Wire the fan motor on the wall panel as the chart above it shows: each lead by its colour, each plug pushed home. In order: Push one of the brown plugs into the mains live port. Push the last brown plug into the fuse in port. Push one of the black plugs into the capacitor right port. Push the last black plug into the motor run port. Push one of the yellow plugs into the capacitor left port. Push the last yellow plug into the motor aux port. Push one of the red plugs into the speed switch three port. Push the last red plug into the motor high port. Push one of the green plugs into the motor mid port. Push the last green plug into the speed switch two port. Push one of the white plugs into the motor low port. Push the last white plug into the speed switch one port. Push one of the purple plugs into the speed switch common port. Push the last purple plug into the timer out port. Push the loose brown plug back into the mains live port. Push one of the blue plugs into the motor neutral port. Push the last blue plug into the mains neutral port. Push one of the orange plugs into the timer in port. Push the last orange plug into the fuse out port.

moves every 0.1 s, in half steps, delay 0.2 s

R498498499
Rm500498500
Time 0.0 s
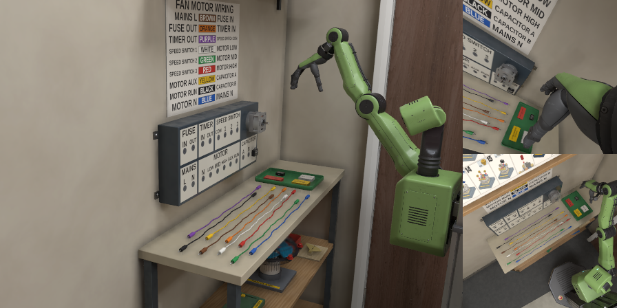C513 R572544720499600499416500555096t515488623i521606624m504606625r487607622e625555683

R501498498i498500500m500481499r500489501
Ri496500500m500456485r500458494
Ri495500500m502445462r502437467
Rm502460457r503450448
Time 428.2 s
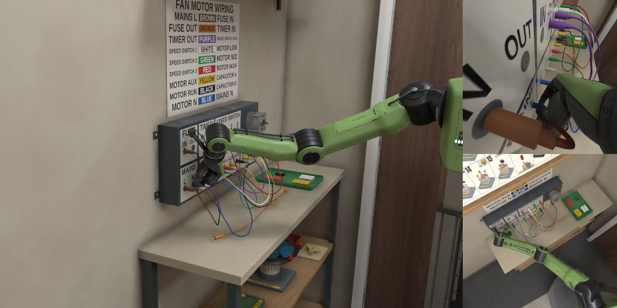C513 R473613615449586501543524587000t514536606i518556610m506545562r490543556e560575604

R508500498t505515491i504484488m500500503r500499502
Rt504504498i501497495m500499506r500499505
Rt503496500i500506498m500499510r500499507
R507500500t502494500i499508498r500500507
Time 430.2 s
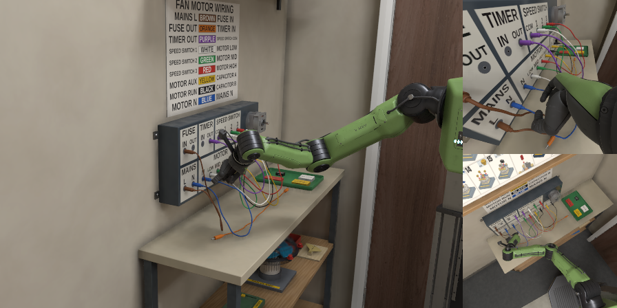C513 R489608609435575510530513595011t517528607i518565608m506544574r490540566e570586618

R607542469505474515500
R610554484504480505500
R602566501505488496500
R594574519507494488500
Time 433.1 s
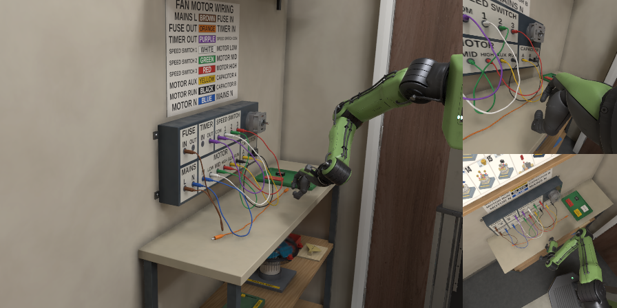C513 R553624639450583526500470595011t517528607i518565608m506544574r490540566e603560660

hold
hold
hold
hold
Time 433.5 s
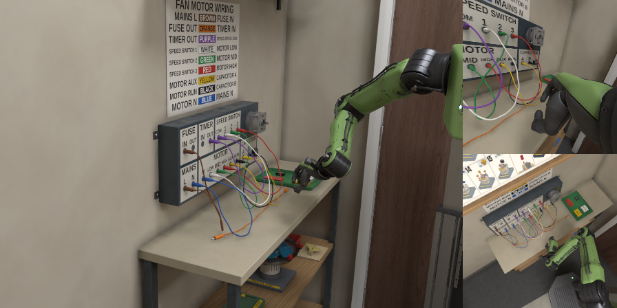C513 R553620640451583525500471596011t517528607i518565608m506544574r490540566e604554660

R510512518511496490500
R518520548524494479500
R524528577534492467500
R527532598539490458500
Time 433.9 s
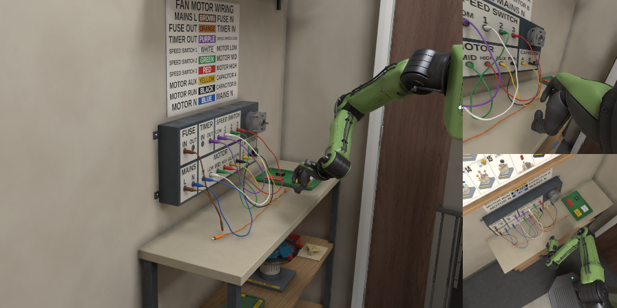C513 R554621643455584529497466594011t517528607i518565608m506544574r490540566e604554661

R530530609541488452500
R530524614540488449500
R526522616537490450500
R520518617533490450500
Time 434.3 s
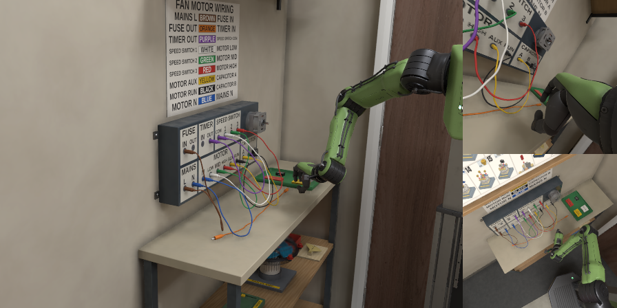C513 R561627666479584551475445580011t517528607i518565608m506544574r490540566e606549664

R516516617528490449500
R511514618525488447500
R508512619521488445500
R503508616518488443500
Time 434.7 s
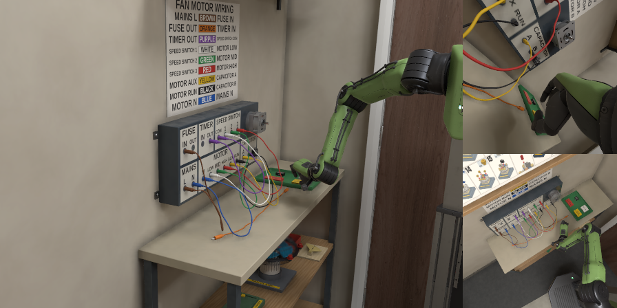C513 R566630693504573568447443564011t517528607i518565608m506544574r490540566e607545666

R491510597512484442500
R476516572507482441500
R461526535501480444500
R454536503494478452500
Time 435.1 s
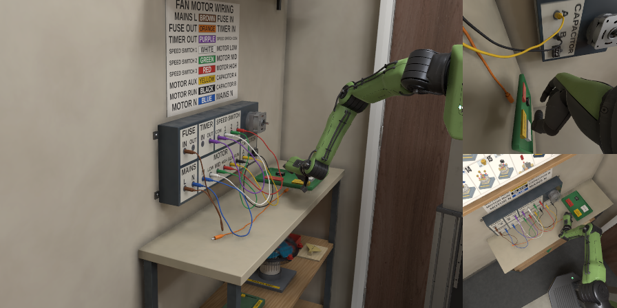C513 R566633717525558578421466551011t517528607i518565608m506544574r490540566e609545666

R465544488485484470500
R483544490484494488500
R497528493488498497500
hold
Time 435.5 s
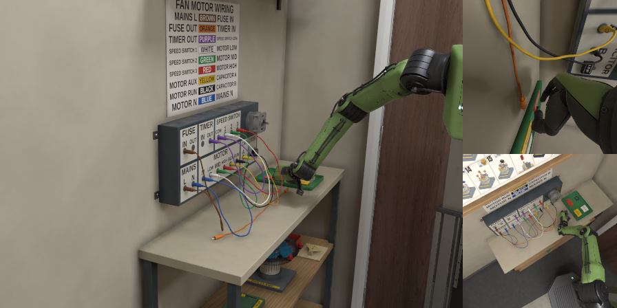C513 R558643719532555577409495542011t517528607i518565608m506544574r490540566e608555661

hold
hold
hold
hold
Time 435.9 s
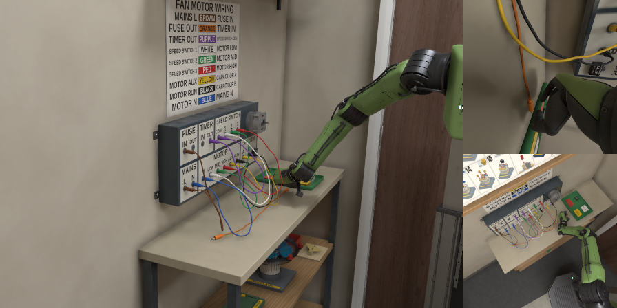C513 R558645719532557576409496541011t517528607i518565608m506544574r490540566e608556661

R502492497
R502490497
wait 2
R500494496
hold
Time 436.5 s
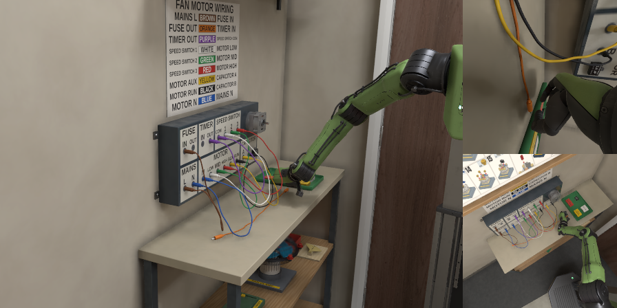C513 R558644719531557576409495541011t517528607i518565608m506544574r490540566e608555661

hold
R504504498497504501500
R505518499496506500500
R504526498494506499500
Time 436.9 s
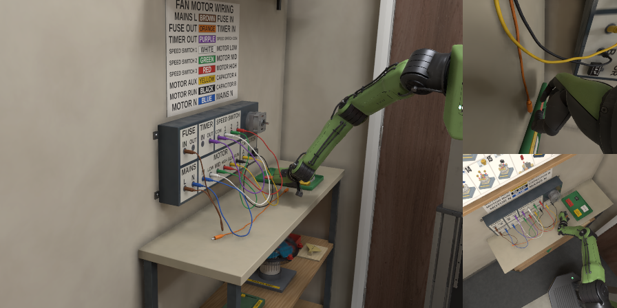C513 R557645719532557576409495542011t517528607i518565608m506544574r490540566e608556661

R502524497492504498500
R503514495
R505502496t500503500i500497500
Rt501505500i500495500
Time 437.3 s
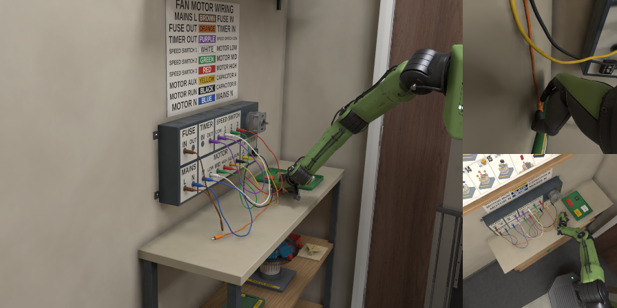C513 R558651719535560572411498545011t516529606i517565608m506544574r490540566e607562657

Ri501495500
Ri501494500
hold
Ri501494499
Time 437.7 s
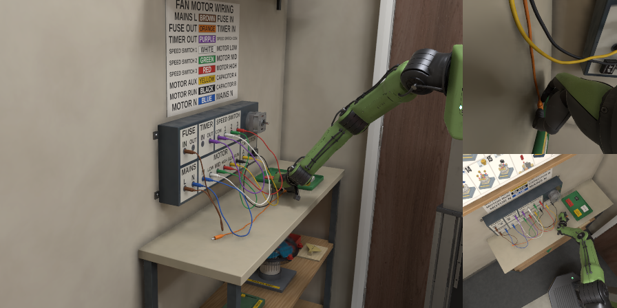C513 R557651719535560572411498545006t516533606i518564608m506544574r490540566e607562657

Rt501501500i501494499
Rt501502500
Ri501494500
Rt501502501
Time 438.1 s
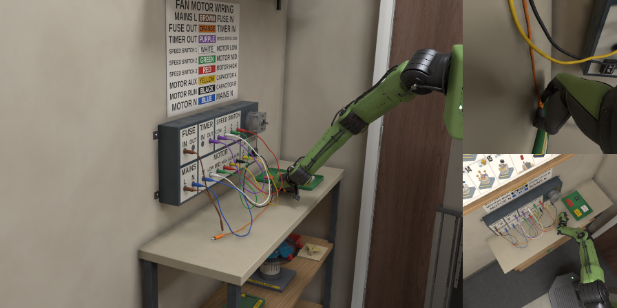C513 R557651719535560572411498545003t517534606i518561608m506544574r490540566e607562657

Rt501502501i501494500
Rt501501500i501494499
Rt501500499i501496498
Rt501504497i501494496m500500498r500500497
R506500494t501507496i502491495m500500497
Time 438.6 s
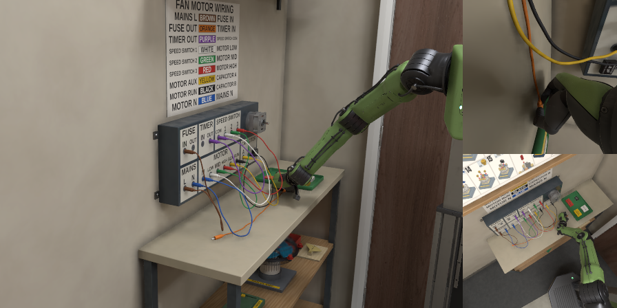C513 R557650719535560572411498545001t517536607i518559609m507544574r490540566e607562657

R506482494503498502500m500500497r500500497
R506458494508496502500m500500497r500500497
R504434498517494503500m500500497r500500497
R503428495521494501500m500500497r500500497
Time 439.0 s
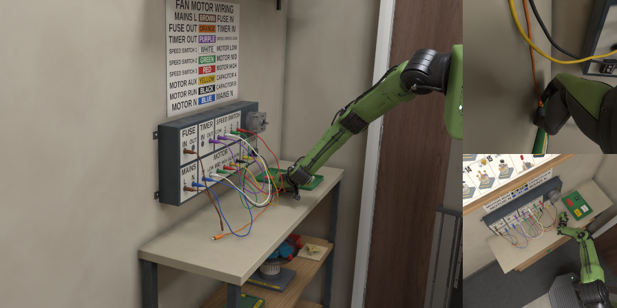C513 R558650719534560572411497545000t517536605i519558608m507544571r490540563e608561658

R504446493516498500500m500500497r500500497
R503474495507500500500
Ri501493496m500500497r500501497
R501496498t501503498i501495498m500500497
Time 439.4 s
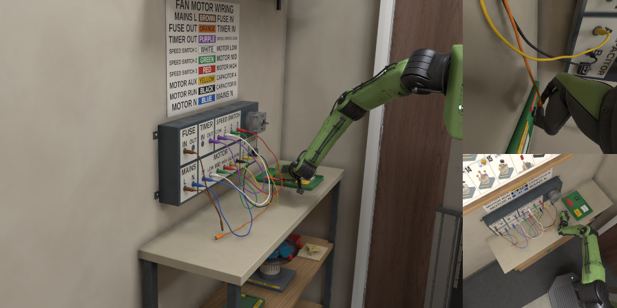C513 R558638719531551580409491541000t517536606i519558608m507544567r490540559e607551663

Rt500502499i500497498m500501498r500501499
Rr500502500
Rt500503499r500501500
R516480500508498495500
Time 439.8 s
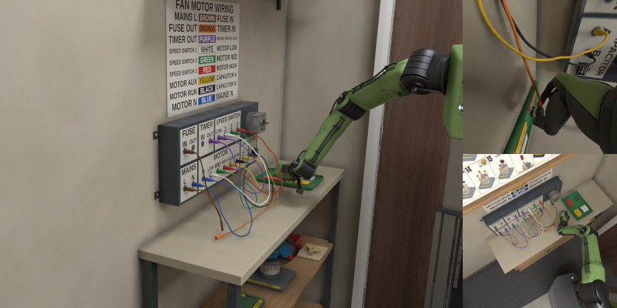C513 R558638719531550581409491541001t517535606i519558608m507544564r490542557e607551663

R536464506517498487500
R555450498525494473500
R567442482532488459500i501496499
R558450470530486446500t501504498i501495498
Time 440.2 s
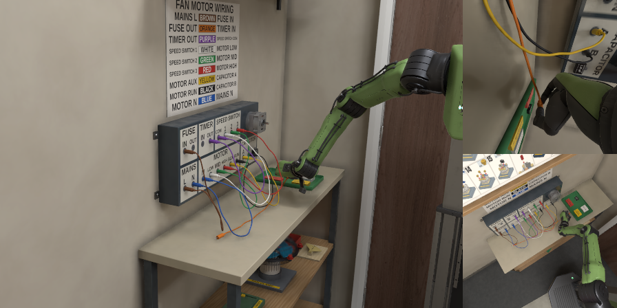C513 R561634720532544584408493539001t517535606i518558608m507545564r490543557e607548665

R538468464525484438500t501505498i501494498
R519480465523484435500t501506497i501494497m500500499
R512484468520484435500r499501499
R511484467520484435500t500504498i500496498
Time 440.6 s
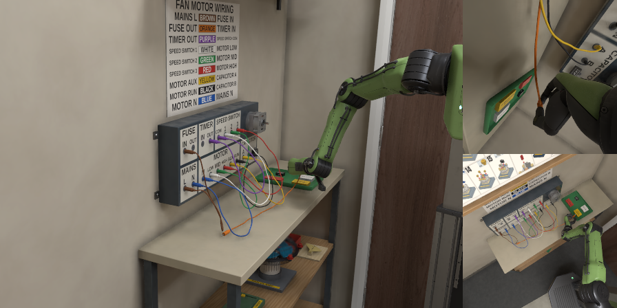C513 R572624716533514594407520530001t518535606i519557608m507545564r490543557e608542667

R509480466520484435500i500497498
R502476454522482436500m500500501r500499501
R494470440522480436500
R477464421522476441500t501503499
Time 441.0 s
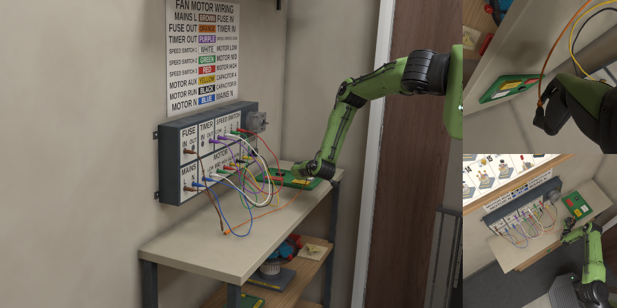C513 R574620709520486597423558525001t517535606i518557608m507545563r489544556e608542667

R462462405518472448500t501504499i501496498
R449466395512472456500t501505498i501495498
R440470394508476467500t500506497i501494497m500500499r500501499
R436472396506480475500t500507497i501493497
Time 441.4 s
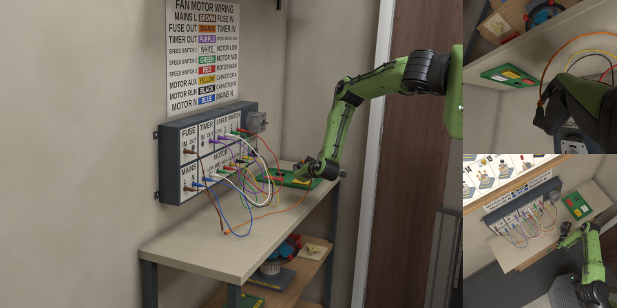C513 R568612693493469595450583523001t518535606i518558608m507545564r489542557e603540666

R435474398502484480500i502492496
R433470399500484484500t501508496
R431466400498486487500
R433462402496488491500
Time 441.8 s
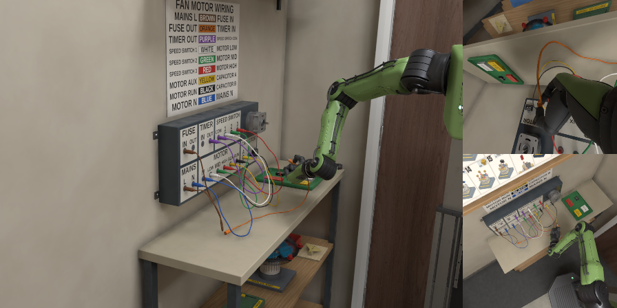C513 R553606671472470591464591519000t517536606i519557608m507545563r489543556e597543662

R432460403493488491500
R431456405493490491500
R431454409492490490500
R428450410491490492500
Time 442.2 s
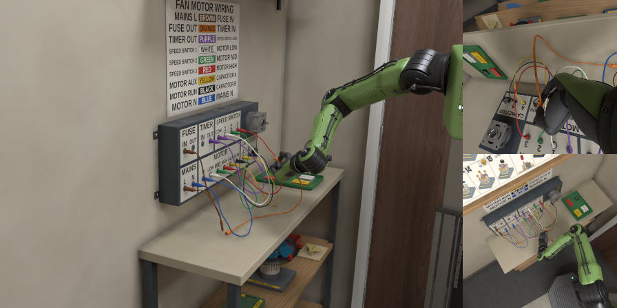C513 R536597648460477589471595512000t517536606i520557608m507545563r489543556e590552653

R426448414488492493500
R420446419486494492500
R413446427486496489500
R405462445485498486500
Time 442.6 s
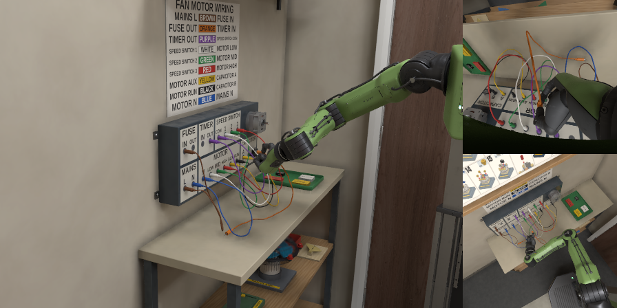C513 R519586630454488588477597502000t517536606i520557608m507545563r489543556e583561641

R394482467485500482500
R400500491489500484500
R416508512492498490500
R435510522495498497500
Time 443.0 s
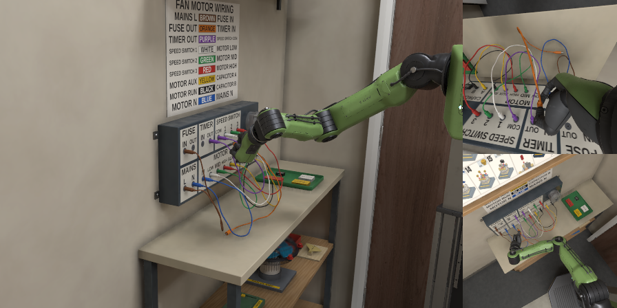C513 R501579622454502589487599491000t517536606i520557608m507545563r489543556e575564627

R450504521497496501500
R469502512
hold
Rt502506497i500494496
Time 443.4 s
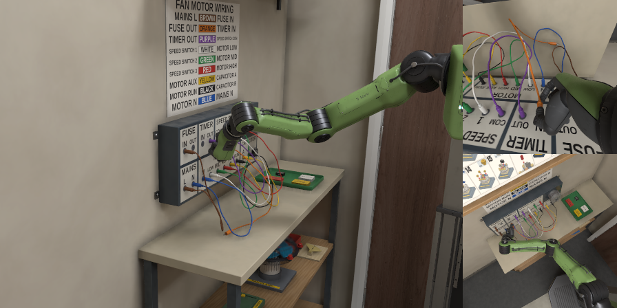C513 R486581626453509588492599486000t517536606i520557608m507545563r489543556e569562620

Rt501503499i499496498
R501500498500500500500
Ri500497498m500500501r500499501
hold
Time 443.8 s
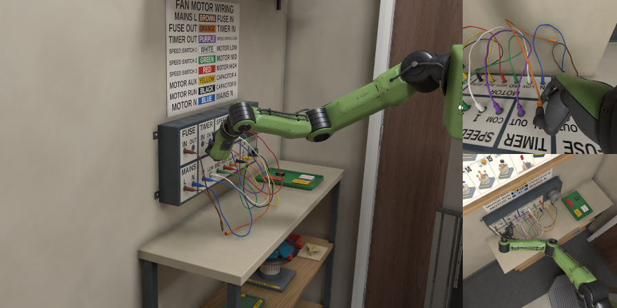C513 R484581627452509587492599486000t518535606i519557608m507545563r489543556e569561620

hold
R502502497
hold
hold
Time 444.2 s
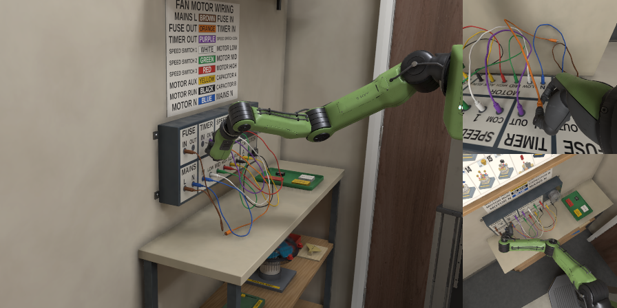C513 R484581627452509587492599486001t518535606i518558608m507545564r489542557e569561620

R499504497499502495500
R497506498498504492500
R494504499
R491502499498500499500
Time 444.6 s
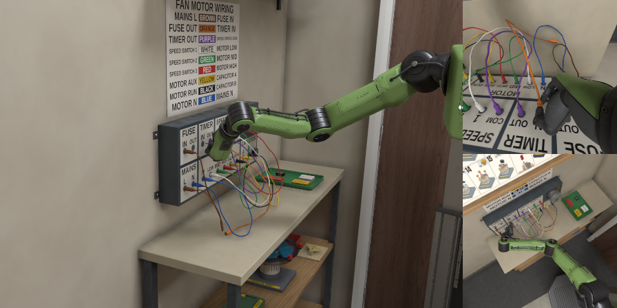C513 R484581627453510588494599485001t518535606i518558608m507545564r489542557e569561619

R490500501
R492500502499500502500
R495500501499500502500
R496500500
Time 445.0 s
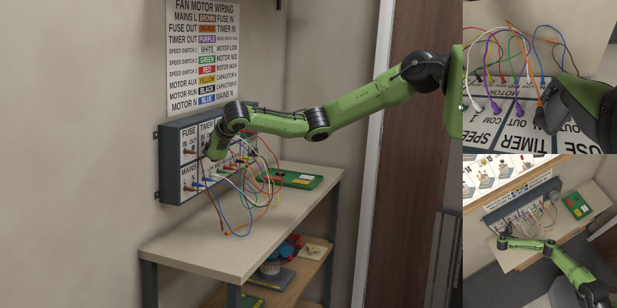C513 R482582628454512588495599484001t518535606i518558608m507545564r489542557e567560617

hold
R498500499
Rt501505498i501495498
Ri501494498m500500499r500501499
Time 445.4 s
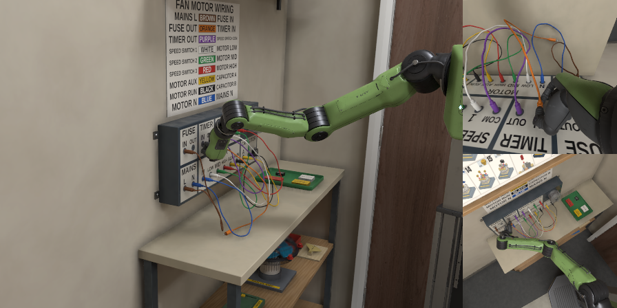C513 R481582628454512588495598483001t518535606i518558608m507545564r489542557e567560617

Rt501509496i502492496
Rt501515492i503486492m500500501r500500501
Rt502519488i504482488m500500501r500500501
Ri504481488
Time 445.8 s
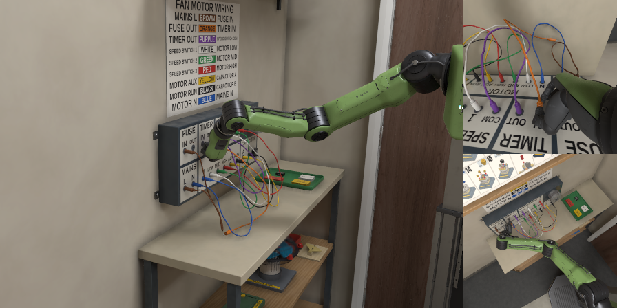C513 R481582628454512588495598483000t519536606i519558608m507545563r489543556e567560617

Rt502520487m500500499r500500499
R497500501
R493500503499500502500
R491500504
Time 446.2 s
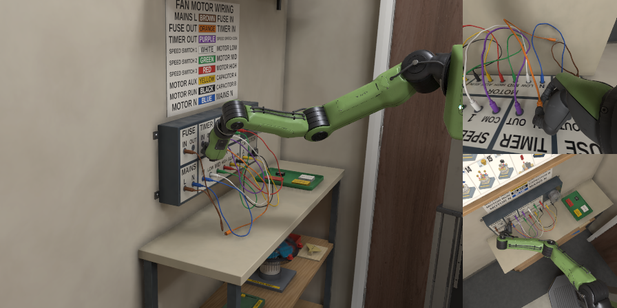C513 R481582628454512588495598483000t519536606i518558608m507545564r489543557e567560617

R490500505
hold
R496500502500500500500
R499500502
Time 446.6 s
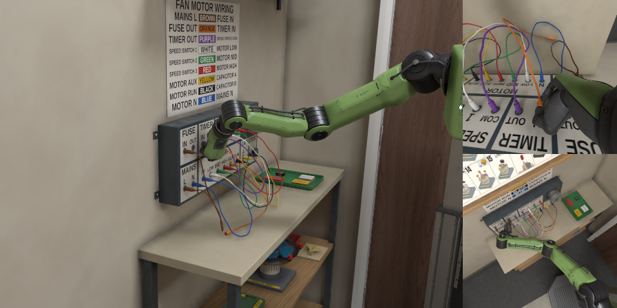C513 R480582629453513588494598483000t519536606i518558608m507545563r489543556e566560616

R500500500
R502500501
hold
hold
hold
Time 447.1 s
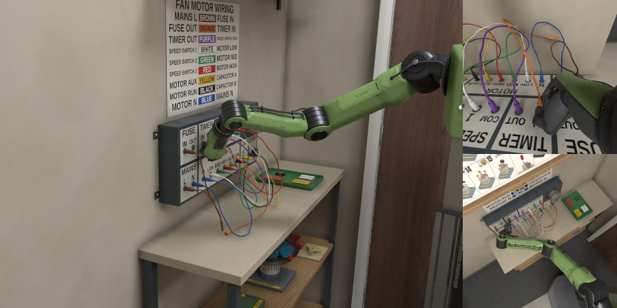C513 R480582629454513588495598483000t519536606i518557608m507545563r489543556e566560616

hold
Rt500516491i503485491
Rt500506497i501494497
Rt500499500i500501500
Rt500497500i499502500
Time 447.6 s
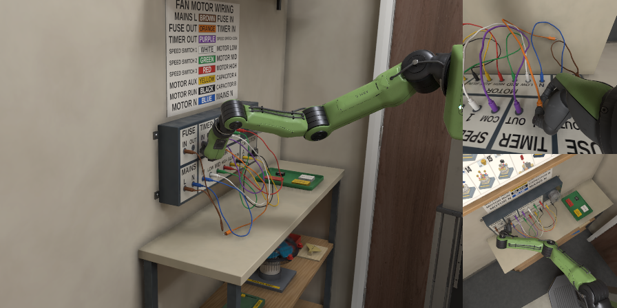C513 R480582629454513588495598483000t519536606i519558608m507545563r489543556e566560616

Rt500496501i499504500
Rt500496501i499504500
Rt500498500m500500502r500499501
Rt499499500i500502500m500499506r500499505
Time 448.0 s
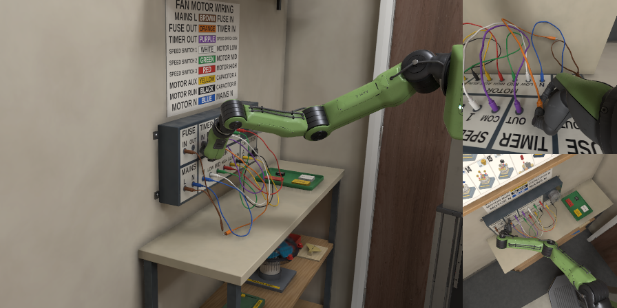C513 R480582629454513588495598483004t519533606i518560608m507545563r489543556e566559616

R505500496m500498507
R508502495501500498500m500499507r500499505
R512506496t499505500i500495500m500500506r501498506
R509504496503500499500
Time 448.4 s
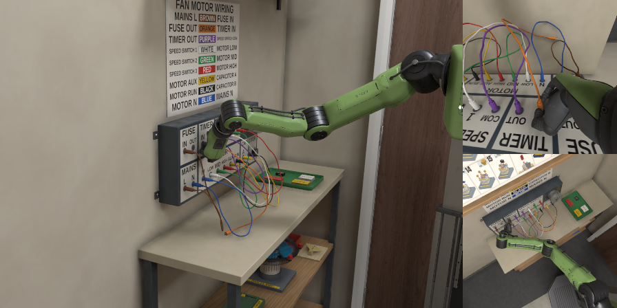C513 R480582629454513588494598483007t518531607i518563608m507543569r489542560e566559616

Ri501494500
R504500498t500498499i501494499
Ri500499499
Rt501506496i501493496m500500498r500501499
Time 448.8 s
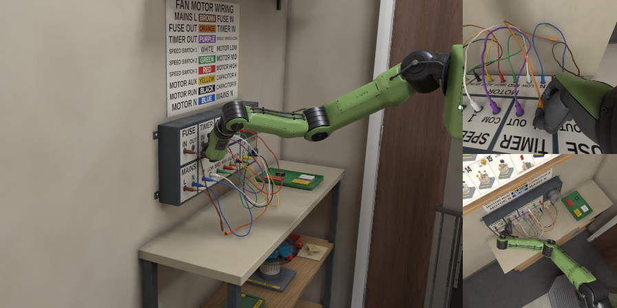C513 R481582629454512588495599484001t517534607i518559608m507543574r490540566e567560617

Rt502516491i502488491m500500497r500500497
Rt503520488i504483488m500500497
Rm500500497r500500497
Rt503520489i501482488m500500497r500500497
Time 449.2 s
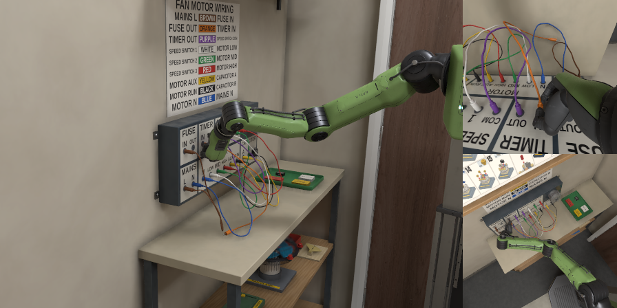C513 R481582629454512588495599484000t517534606i520556608m507543573r490540565e567560617

Rt504520488m500500497r500500497
R496500500499500502500m500500497r500500497
R489500503i504481487m500500497r500500497
R484500507497500501500
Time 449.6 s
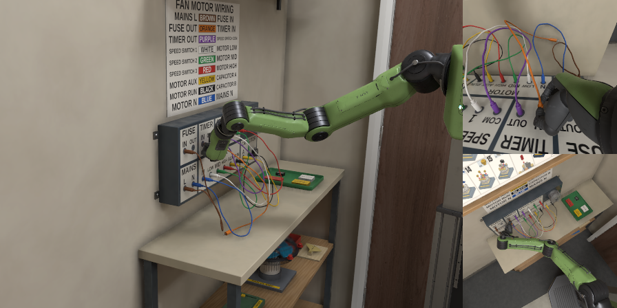C513 R481582629454512588495599484000t517535606i519556608m507543569r490540561e567560617

R480500509497500501500m500500497r500501498
R479500511496500502500
R478502513
R481502512m500501499r499501499
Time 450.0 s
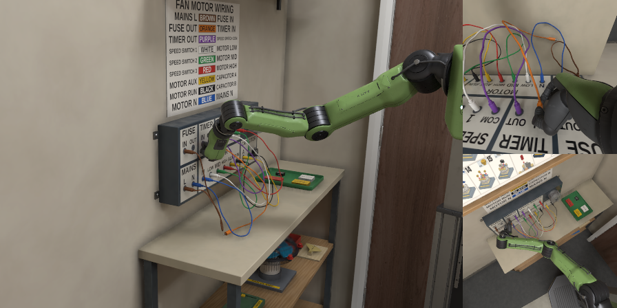C513 R480582629454513588495598482000t520535606i519556608m507543565r490540558e566559616

hold
R497502505
R501502503503500499500i504481487m500501499r500501499
hold
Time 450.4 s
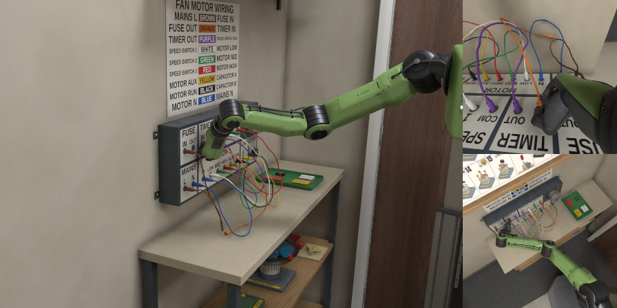C513 R478582630454514588494598481000t521535606i519556608m507544563r490542556e565559615

hold
R503502502
R507502500t499516491i503485490
Rt500505497i501495497
